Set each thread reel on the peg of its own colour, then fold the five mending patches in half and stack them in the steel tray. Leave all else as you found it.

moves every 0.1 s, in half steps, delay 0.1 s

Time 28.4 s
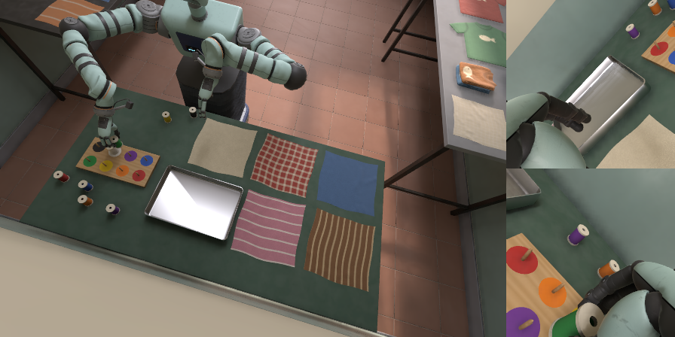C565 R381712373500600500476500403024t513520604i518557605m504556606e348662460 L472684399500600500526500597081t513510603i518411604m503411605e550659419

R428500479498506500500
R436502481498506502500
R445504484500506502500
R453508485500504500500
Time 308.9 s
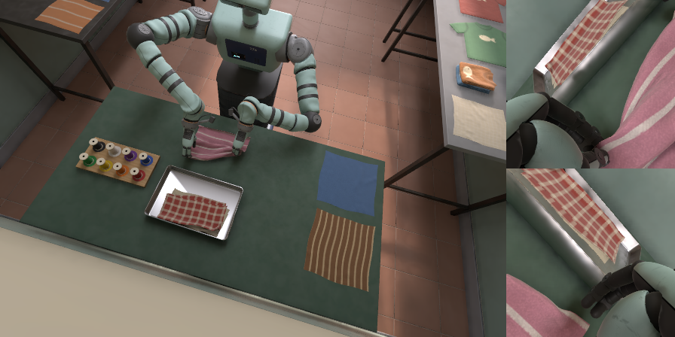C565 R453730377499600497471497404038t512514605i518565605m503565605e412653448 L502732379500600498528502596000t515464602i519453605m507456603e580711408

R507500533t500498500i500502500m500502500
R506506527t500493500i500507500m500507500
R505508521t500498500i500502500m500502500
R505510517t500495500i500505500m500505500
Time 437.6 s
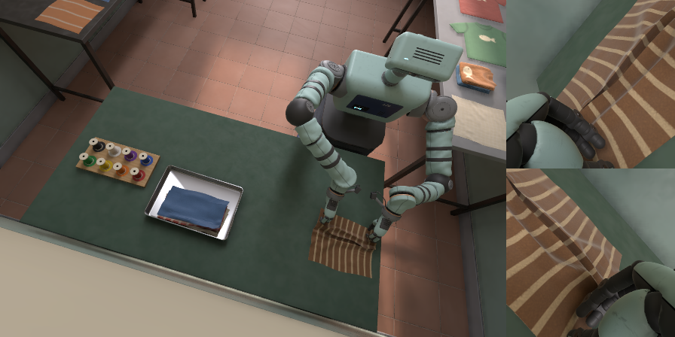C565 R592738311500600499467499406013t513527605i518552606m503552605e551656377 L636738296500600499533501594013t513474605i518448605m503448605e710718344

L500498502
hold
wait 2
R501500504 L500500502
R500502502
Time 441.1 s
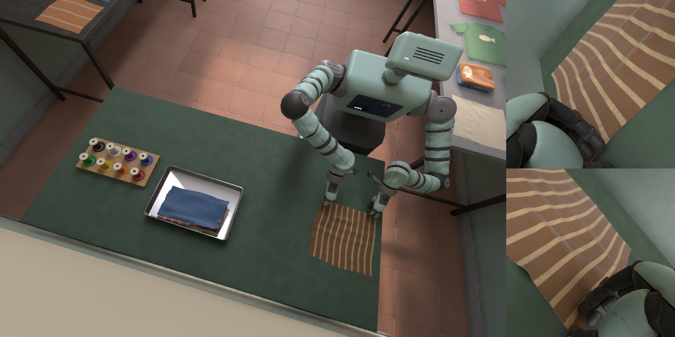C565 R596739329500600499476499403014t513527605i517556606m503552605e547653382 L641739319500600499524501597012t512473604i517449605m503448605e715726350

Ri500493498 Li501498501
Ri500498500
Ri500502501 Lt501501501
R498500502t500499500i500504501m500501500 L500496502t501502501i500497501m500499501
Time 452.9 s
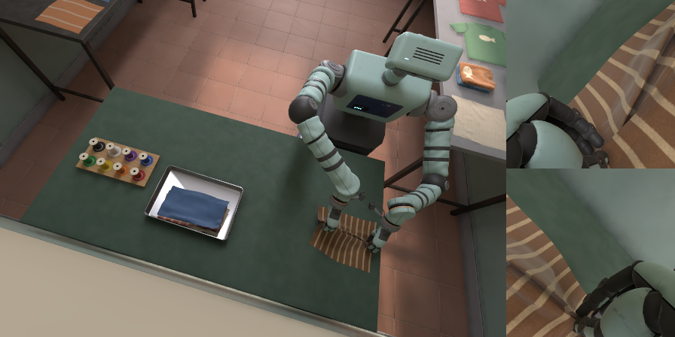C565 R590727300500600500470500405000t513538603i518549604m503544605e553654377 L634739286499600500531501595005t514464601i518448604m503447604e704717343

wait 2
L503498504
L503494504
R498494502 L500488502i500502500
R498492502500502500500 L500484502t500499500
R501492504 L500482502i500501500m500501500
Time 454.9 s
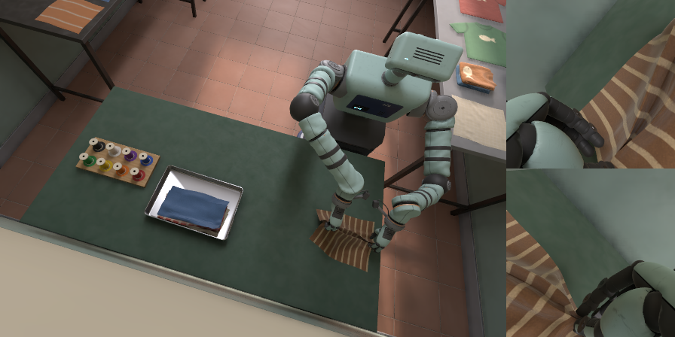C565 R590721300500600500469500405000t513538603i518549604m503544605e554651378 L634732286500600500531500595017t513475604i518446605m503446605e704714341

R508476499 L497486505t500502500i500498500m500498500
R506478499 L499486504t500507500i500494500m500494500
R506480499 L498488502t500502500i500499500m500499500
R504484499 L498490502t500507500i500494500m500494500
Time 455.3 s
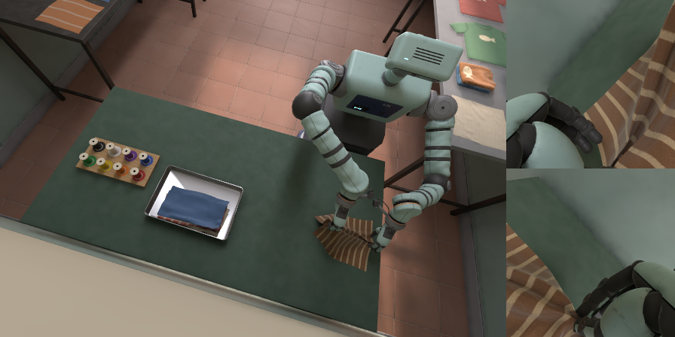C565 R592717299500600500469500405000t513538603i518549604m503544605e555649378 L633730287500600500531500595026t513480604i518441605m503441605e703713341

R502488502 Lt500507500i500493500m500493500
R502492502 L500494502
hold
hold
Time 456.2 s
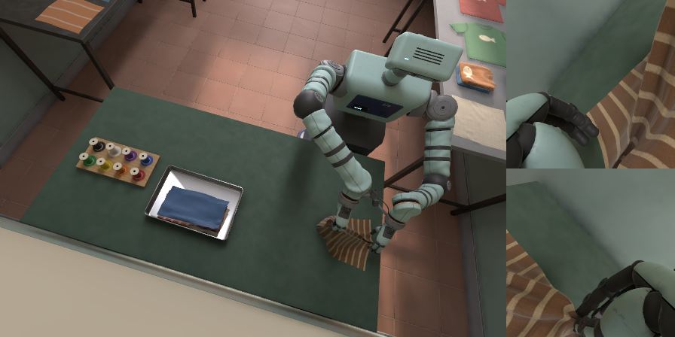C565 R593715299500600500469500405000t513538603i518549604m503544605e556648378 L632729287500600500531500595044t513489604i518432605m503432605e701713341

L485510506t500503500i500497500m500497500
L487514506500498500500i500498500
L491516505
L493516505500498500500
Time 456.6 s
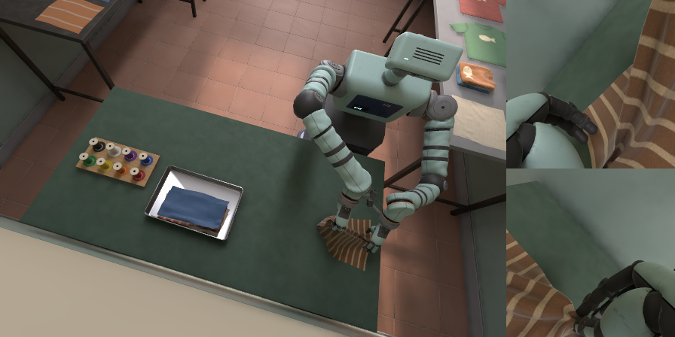C565 R593715299500600500469500405000t513538603i518549604m503544605e556648378 L629732287500600500529500596052t513493604i518429605m503428605e699714341

L494514503
L496512503
L500510502
L500508502
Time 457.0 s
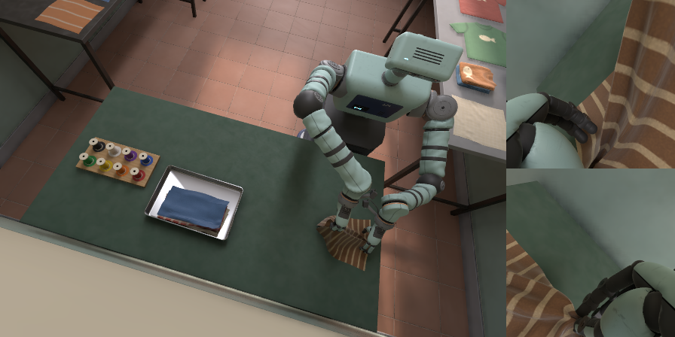C565 R593715299500600500469500405000t513538603i518549604m503544605e556648378 L627736288501600500528500596053t513493604i518428605m503428605e698715342

hold
L501498504
hold
hold
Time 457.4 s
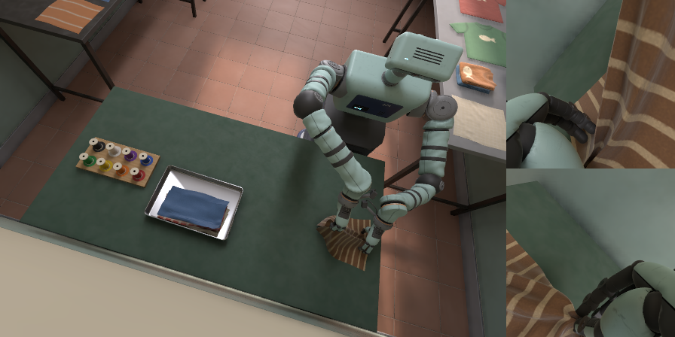C565 R593715299500600500469500405000t513538603i518549604m503544605e556648378 L627738288501600500528500596053t513493604i518428605m503428605e698716342

hold
L500500502
L500504502
L500500502
hold
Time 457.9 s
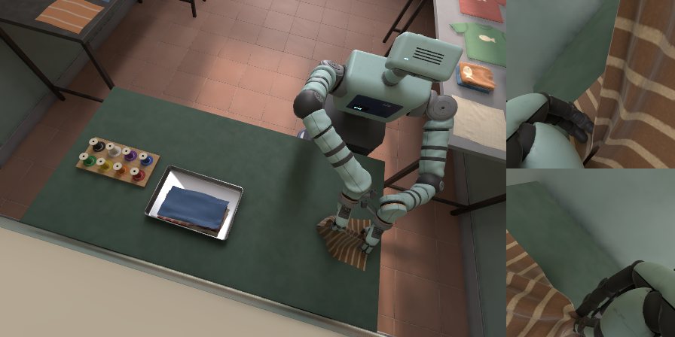C565 R593715299500600500469500405000t513538603i518549604m503544605e556648378 L627739288501600500528500596053t513493604i518428605m503428605e698716342

hold
L503498504
hold
L500498502
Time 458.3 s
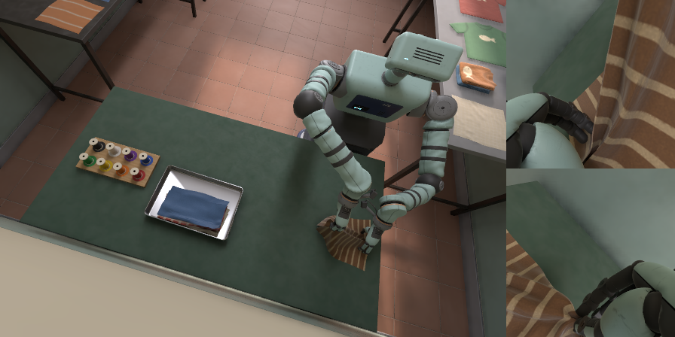C565 R593715299500600500469500405000t513538603i518549604m503544605e556648378 L628739288501600500528500596053t513493604i518428605m503428605e698716342

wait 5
L500498502i500499500
L500500502498498500500
L501500504496498501500
L500498502498500500500
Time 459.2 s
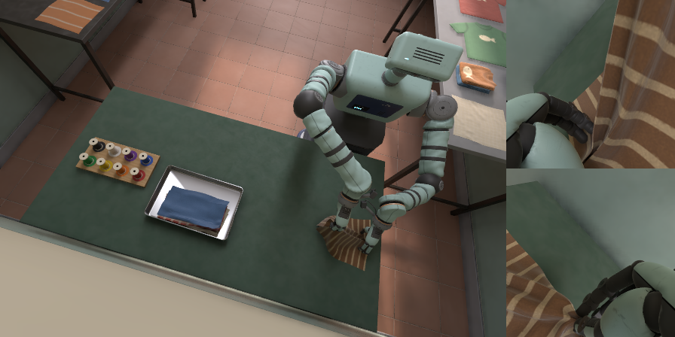C565 R593715299500600500469500405000t513538603i518549604m503544605e556648378 L627739288500600499528501596053t512493604i518428605m503428605e698717343

hold
L500500502t501501501
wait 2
Lt501497500i500503500m500503500
Li500505500m500505501
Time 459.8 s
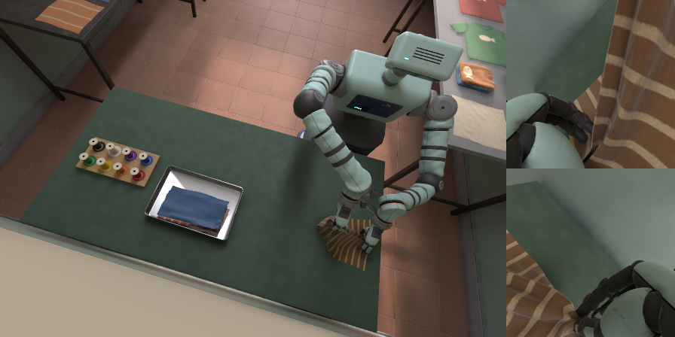C565 R593715299500600500469500405000t513538603i518549604m503544605e556648378 L627739288500600499528501596053t512493605i518427605m503428605e698717343

R500496502 Lt501496500
Li500505500m500505500
L502500502i500505500m500505500
Li500505500m500505500
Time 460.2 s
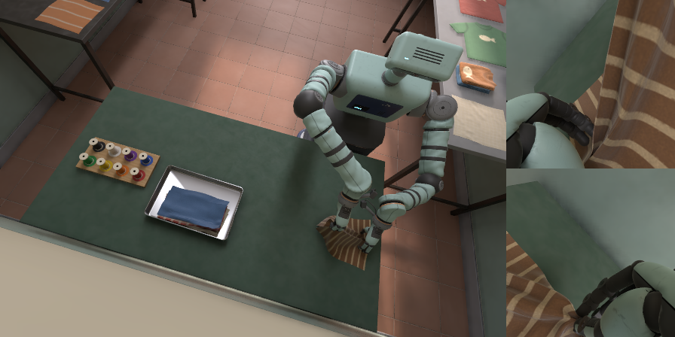C565 R593715299500600500469500405000t513538603i518549604m503544605e556648378 L627739288500600499528501596047t512493605i518433605m503432605e698717343

Lt500496500i500505500m500505500
Li500505500m500506500
L500500502t500495500i500505500
Li500505500m500506500
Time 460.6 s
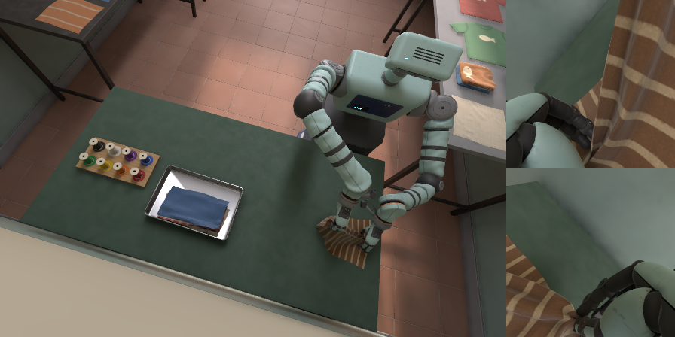C565 R593715299500600500469500405000t513538603i518549604m503544605e556648378 L627739288500600499528501596041t512492605i518439605m503437606e698717343

Lt500495500i500506500m500506500
Lt500494500i500506500m500506500
Li500506500m500502499
Lt500494500i500506500
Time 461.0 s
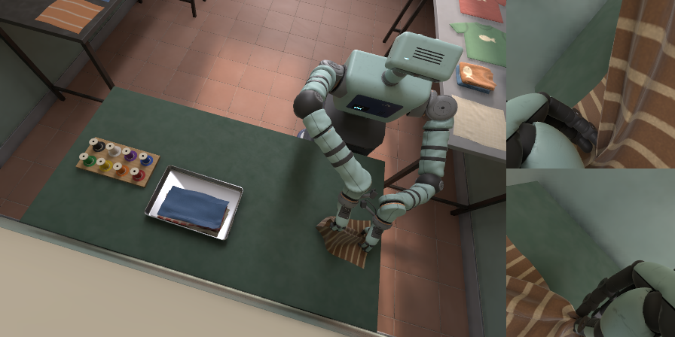C565 R593715299500600500469500405000t513538603i518549604m503544605e556648378 L627739288500600498528501596032t512487605i518446606m503440606e698717343

Lt500494500i500506500
Lt500493500i500507500
Lt500493499i500507499
Lt500492499i500509498
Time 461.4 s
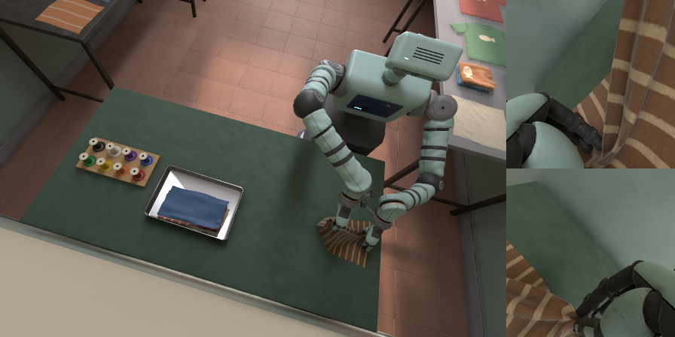C565 R593715299500600500469500405000t513538603i518549604m503544605e556648378 L627739288500600499528501596024t512483605i518451607m503442605e698717343

Lt500493500i500504499
L501500504
Lt500496500
Lt500494500
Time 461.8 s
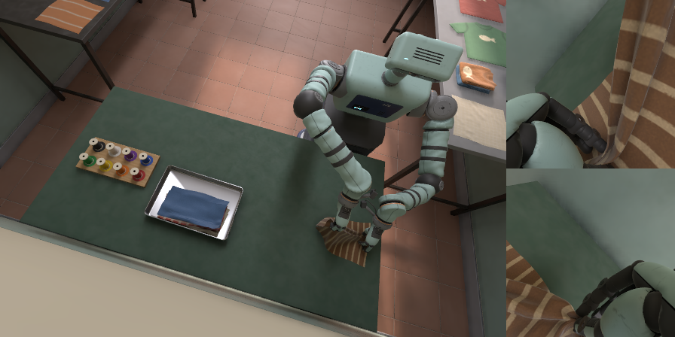C565 R593715299500600500469500405000t513538603i518549604m503544605e556648378 L627739288500600498528501596016t512476605i518453606m503442605e698717343

Lt501494499
Lt501493499
Lt501493499
Lt501498499i500502499
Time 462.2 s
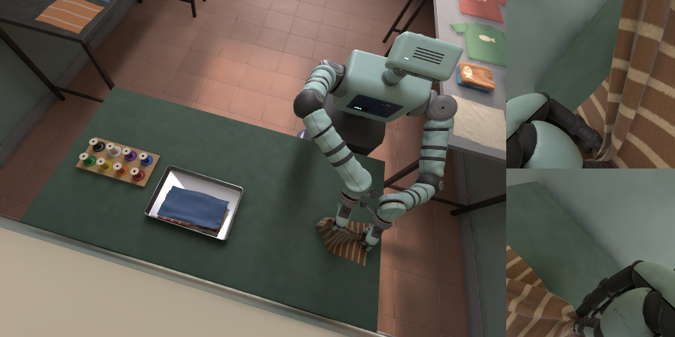C565 R593715299500600500469500405000t513538603i518549604m503544605e556648378 L627739288500600499528501596012t512473605i518455606m503442605e698717343

Lt501494498i499506498m500502500
L502502502t501489496i499509497m501504499
Lt502486496i499509497m501505499
hold
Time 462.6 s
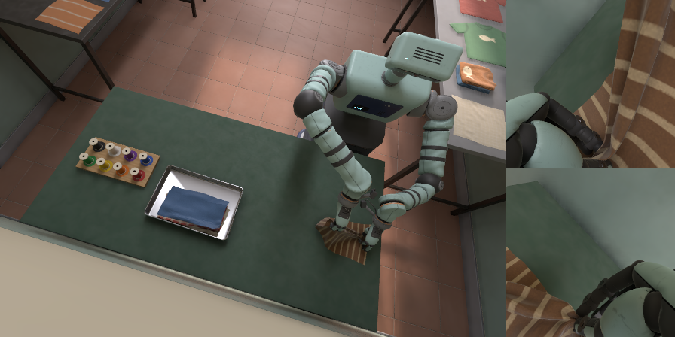C565 R593715299500600500469500405000t513538603i518549604m503544605e556648378 L627739288500600499528501596007t513470604i518458605m504444605e698717343

hold
Lt501487496i499509497
Lm500501500
Li499510496
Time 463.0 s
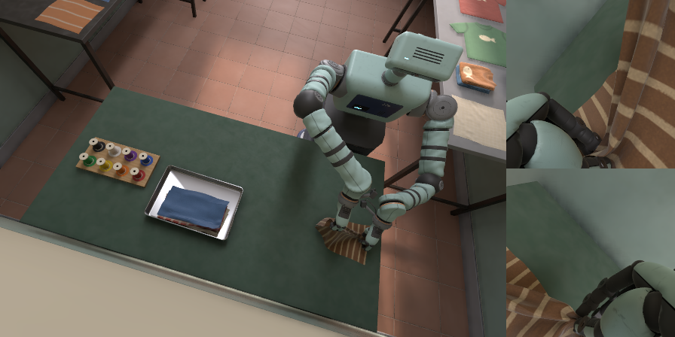C565 R593715299500600500469500405000t513538603i518549604m503544605e556648378 L627739288500600499528501596005t513469604i517457606m504447604e698717343

Lt502486495i499511495m500502499
hold
Lt502486495m500501500
L502500500
hold
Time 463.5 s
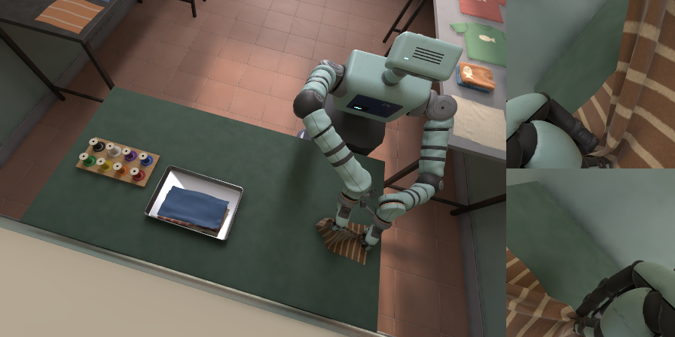C565 R592715299500600500469500405000t513538603i518549604m503544605e556648378 L627739288500600499528501596004t511469604i515457605m504449604e698717343

hold
Rt503518491i499490496 Lt503484494i501513495m500501500
Rt503519490i499489496m501492496 Lt504477490i501518492m500503498
L502498502m500504499
Rt503520490 L502496502t504476489i501518491m500503499
R499496504 L502492502t504476489
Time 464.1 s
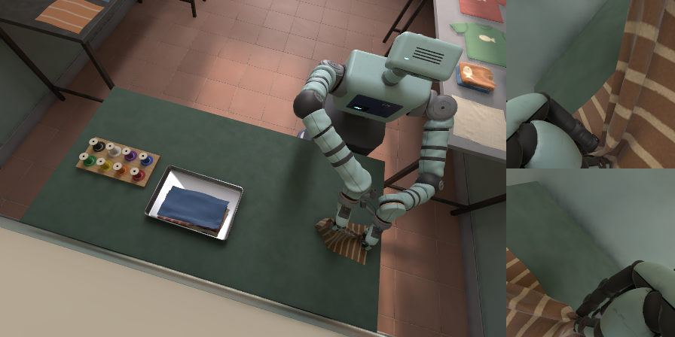C565 R593715299500600500469500405000t513539603i517549604m502543605e556648378 L627739288500600499528501596002t512469604i516457606m504451603e698717343

R495496505 L502484502i499519491
R493496505498498500500i499488495m502492496 L502480502
R493494505 L502478502502500500500
R493494505 L500476502t503476489m500502499
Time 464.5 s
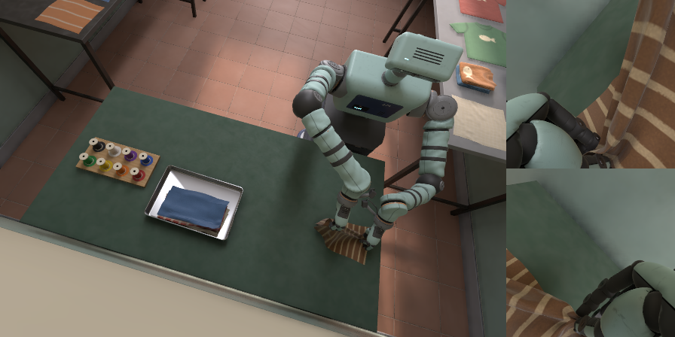C565 R592714299500600500469500405000t513539603i517549604m503543605e555648379 L628737288500600499528501596001t513468604i518457606m504452603e698716342

R493492505 L502474502
R493492505 L503470504
R493490505 L503464504
R495484507500498500500 L503460504
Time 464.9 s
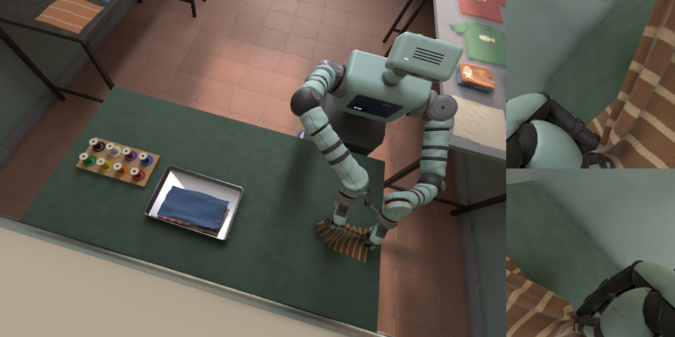C565 R590714300500600500470500405000t513539603i517549604m504543605e553647380 L628731288500600500528500596001t513468604i518457606m504452603e698714341

R495480507 L503458504500502500500
R495476507 L503454506
R495472509 L503450508
R495468509 L503450510
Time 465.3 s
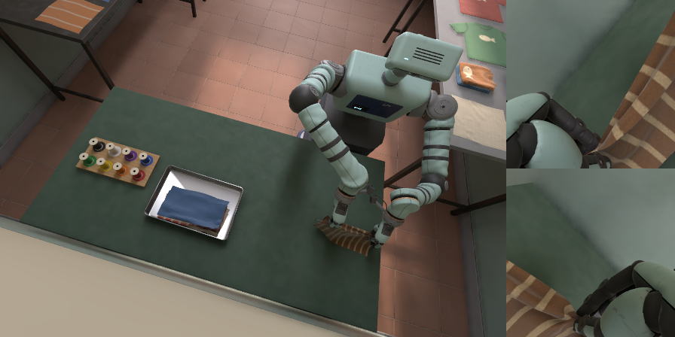C565 R588710301500600500471500404000t513539603i517549604m504543605e552645382 L628723288500600500529500596001t513468604i518457606m504452603e697710339

R498468510500498500500 L505450509
R500468512 L506452511
R502468514 L506456515
R503468520 L507460519
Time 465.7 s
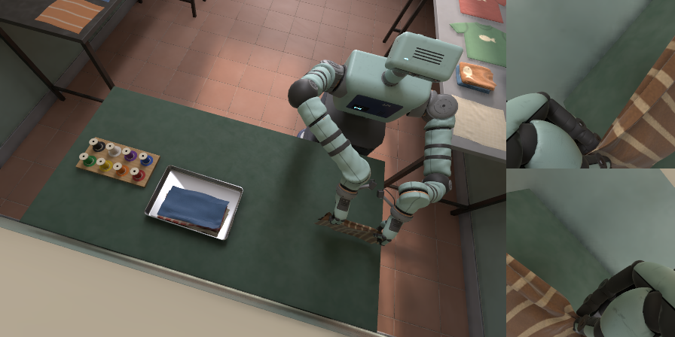C565 R588704302500600500471500404000t513539603i517549604m504543605e551642385 L629712290500600500529500596001t513468604i518457606m504452602e696705338

R506470523 L508462523
R506472527 L508464527
R507474529 L508468529
R507476529 L507472531
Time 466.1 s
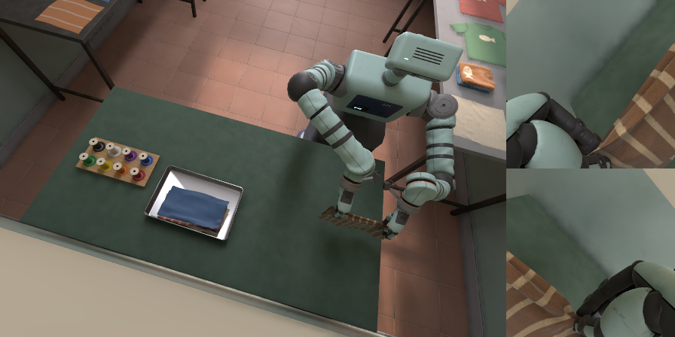C565 R589697307500600499471499404000t513539603i517549604m504543605e549638388 L631705294500600499529501596001t513468604i518457606m504452602e697702337

R507478529 L507476529
R506480527 L508478527
R508482525 L508480525
R507484521 L506484523
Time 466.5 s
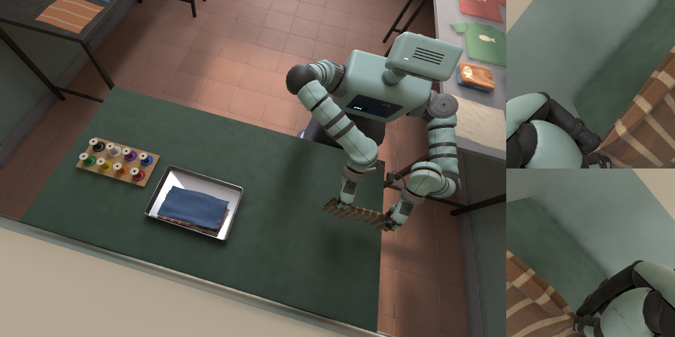C565 R590693313500600499471499404000t513539603i517549604m504543605e548635392 L632700300500600499529501596001t513468604i518457606m504452602e699698336

R505484519 L505486521e514480496
R505486517 L505486519e516476496
R507488517 L505488517e512480496
R504492512
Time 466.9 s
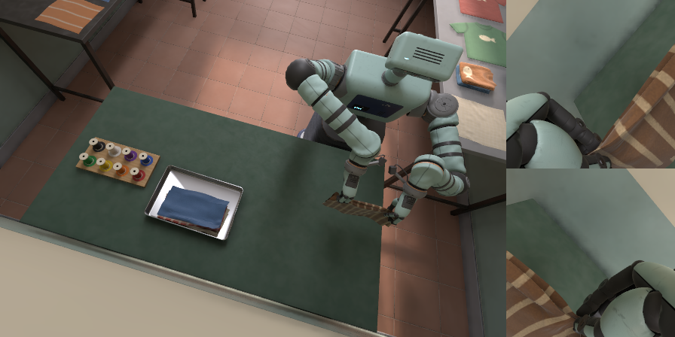C565 R591690317500600499471499404000t513539603i517549604m504543605e547633394 L633697304500600499528501596001t513468604i518457606m504452602e702693334

hold
L500496502
hold
hold
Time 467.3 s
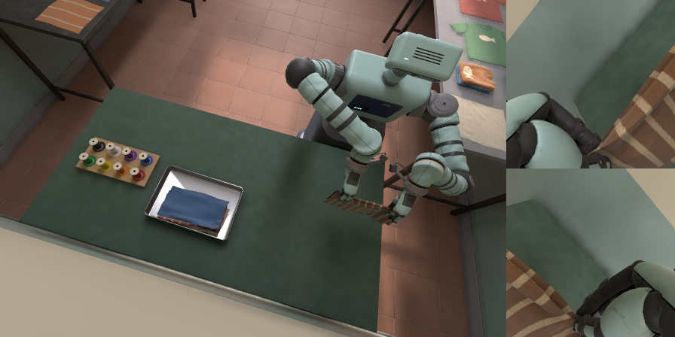C565 R592690318500600500471500404000t513539603i517549604m504543605e547632395 L634697305500600500529500596001t513468604i518457606m504452602e703692334

hold
hold
hold
hold
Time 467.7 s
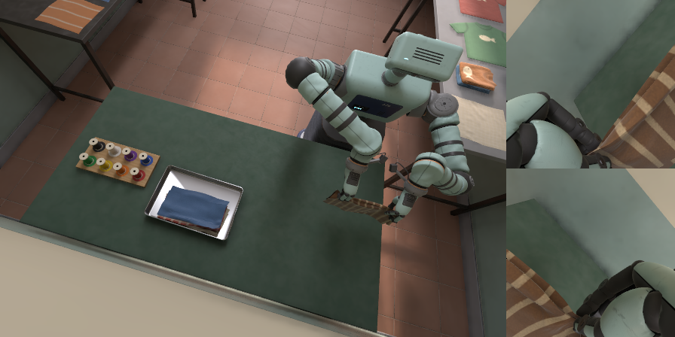C565 R592690318500600500471500404000t513539603i517549604m504543605e547632395 L634696305500600500529500596001t513468604i518457606m504452602e703692334

hold
hold
hold
hold
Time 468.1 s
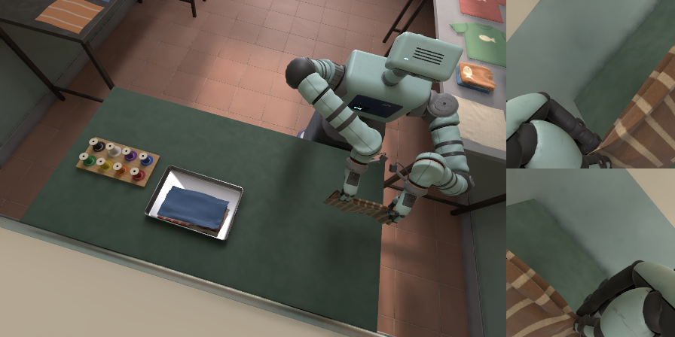C565 R592690318500600500471500404000t513539603i517549604m504543605e547632395 L634697305500600500529500596001t513468604i518457606m504452602e703692334

hold
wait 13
B500499500
B500494500
B500487500
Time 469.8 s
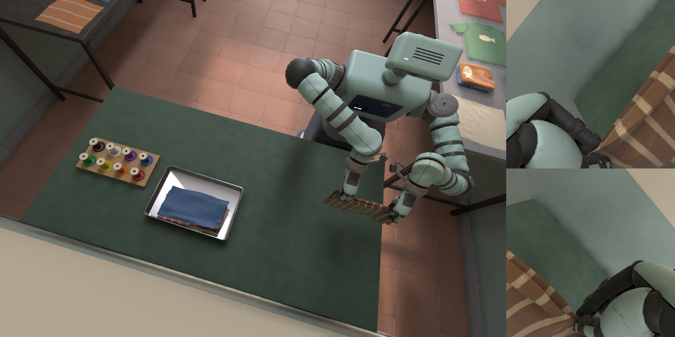C565 R592690318500600500471500404000t513539603i517549604m504543605e547632395 L634697305500600500529500596001t513468604i518457606m504452602e703692334

B500480500
B501473500
B501466500
B501459501
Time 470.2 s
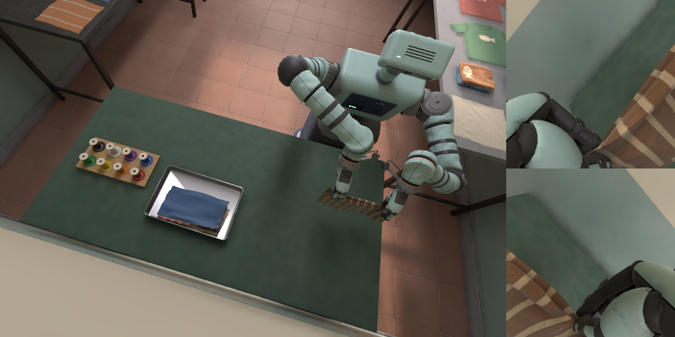C565 R584690320500600500471500404000t513539603i517549604m504543605e539632397 L626696308500600500529500596001t513468604i518457606m504452602e695692336

B501454501
B501449500
B501444500
B501440500
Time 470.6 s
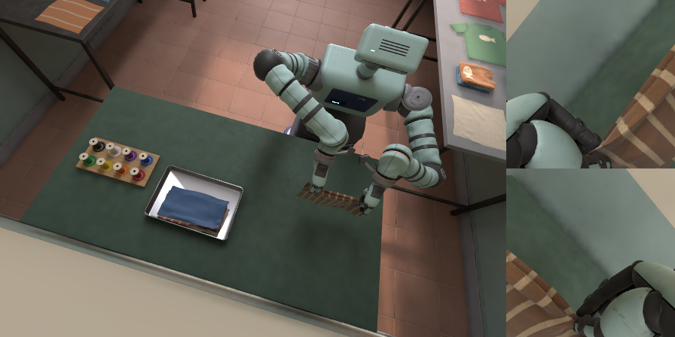C565 R564690325500600500471500404000t513539603i517549604m504543605e519632402 L606697312500600500528500596001t513468604i518457606m504452602e676692341

B501436500
B502434501
B502432501
B501430500
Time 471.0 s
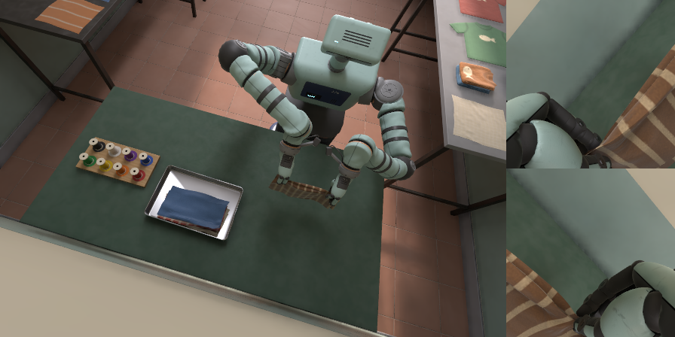C565 R537690332500600500472500404000t513539603i517549604m504543605e492632408 L579696319500600500528500596001t513468604i518457606m504452602e649692348

B501429500
B501430500
B501431500
B502433501
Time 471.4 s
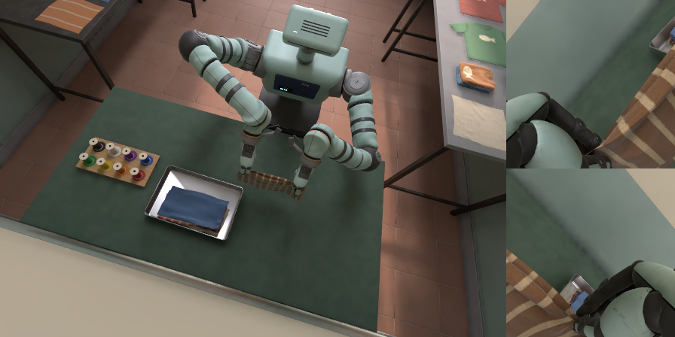C565 R507690340500600500472500404000t513539603i517549604m504543605e462632416 L549696327500600500528500596001t513468604i518457606m504452602e618692356

B502435501
B501438500
B501442500
B501447501
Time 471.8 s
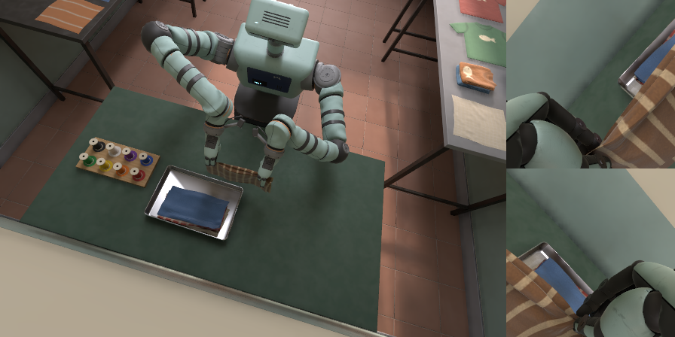C565 R478690346500600500472500404000t513539603i517549604m504543605e434632423 L520697334500600500528500596001t513468604i518457606m504452602e590692363

B501452501
B501457500
B501463500
B501470500
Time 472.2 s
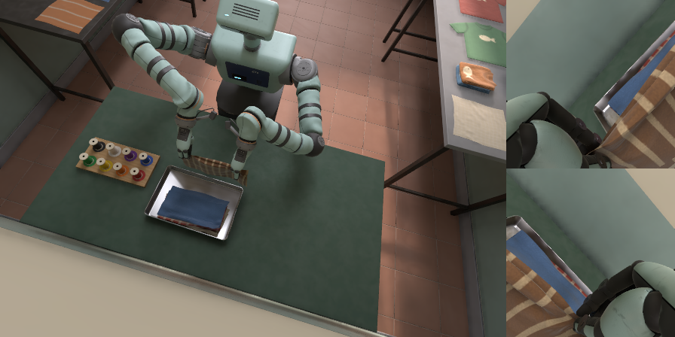C565 R457690352500600500472500404000t513539603i517549604m504543605e413632428 L499696339500600500528500596001t513468604i518457606m504452602e569692368

B500477500
B500484500
B500491500
hold
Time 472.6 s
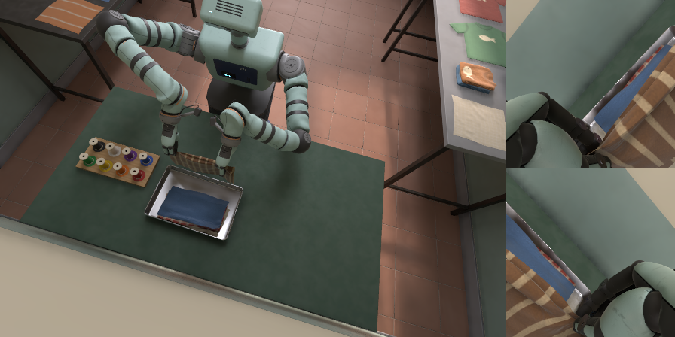C565 R447690354500600500472500404000t513539603i517549604m504543605e402632431 L489696342501600500528500596001t513468604i518457606m504452602e559692371

hold
hold
hold
hold
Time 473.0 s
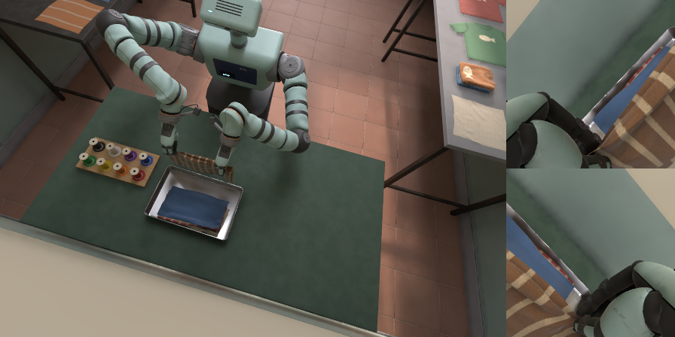C565 R447690354500600500472500404000t513539603i517549604m504543605e401632431 L489697342500600500528500596001t513468604i518457606m504452602e558692371

hold
hold
hold
R500502500 L502502500
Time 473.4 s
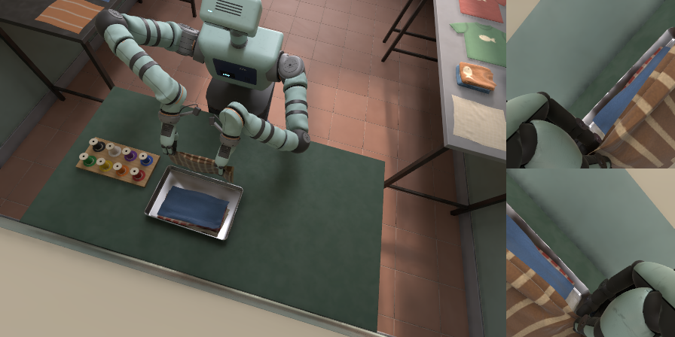C565 R446690354500600500472500404000t513539603i517549604m504543605e401632431 L489697342500600500528500596001t513468604i518457606m504452602e558692371

R500508498 L500508498
R499512496 L500510498
R499512496 L500510498
R499512496 L499512496
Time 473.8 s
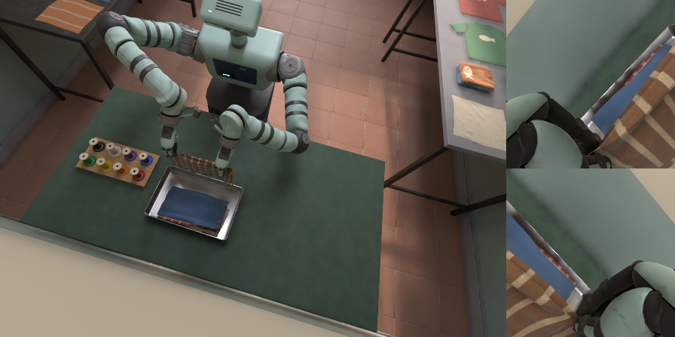C565 R446692353500600500472500404000t513539603i517549604m504543605e401633430 L488699341500600500528500596001t513468604i518457606m504452602e558694372

R499514494 L499512494500502500500
R501516492 L499514494
R498516490500502500500 L499516492
R498518488 L498518490
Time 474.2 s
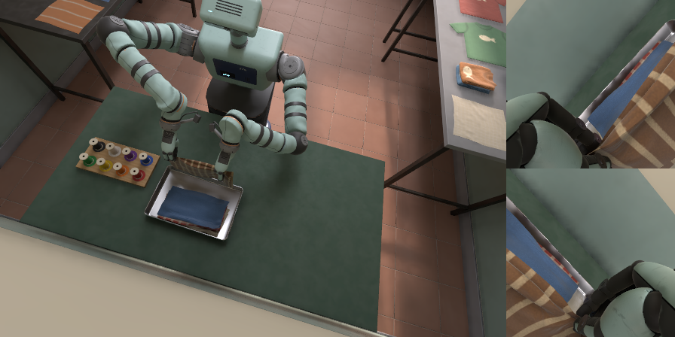C565 R446696351500600500472500404000t513539603i517549604m504543605e402635428 L488703339500600500529500596001t513468604i518457606m504452602e557697372

R498520486 L498520488
R496522484 L496522484
R495524483 L495522481
R492522477 L495522479e485524508
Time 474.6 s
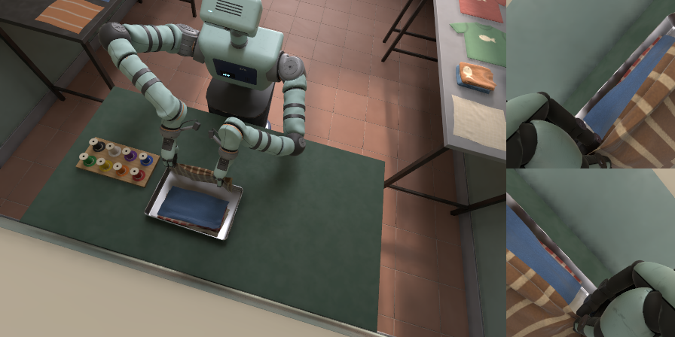C565 R445702348500600500471500404000t513539603i517549604m504543605e403638425 L487708335500600500529500596001t513468604i518457606m504452602e556701373

R492524475 L492520475
R492522473 L492520471
R491520469 L491520469
R493518465 L493518467
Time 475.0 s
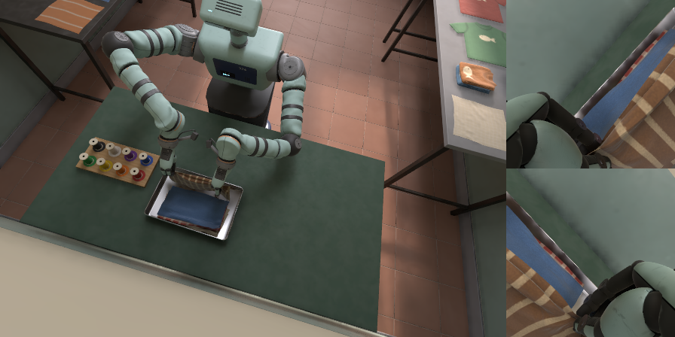C565 R443707341500600500471500404000t513539603i517549604m504543605e404642421 L485713329501600500529500596001t513468604i518457606m504452602e553705375

R490518463 L493516467
R490518463 L491514467
R490516463 L491514469
R491516465 L493512471
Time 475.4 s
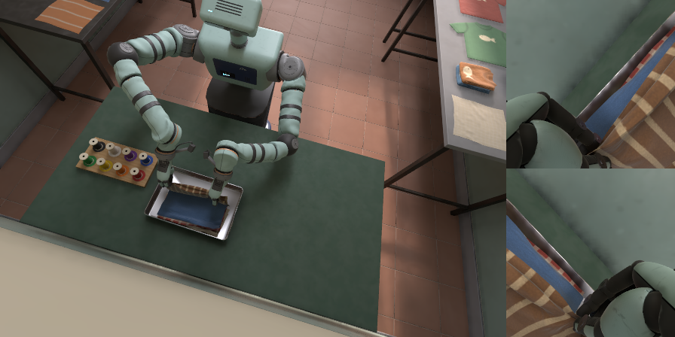C565 R441712332500600501471501404000t513539603i517549604m504543605e407648416 L483718321501600500529499596001t513468604i518457606m504452602e550704375

R491518469 L494512473
R492520471 L493512479
R492522473 L495512483
R494522477 L498512484
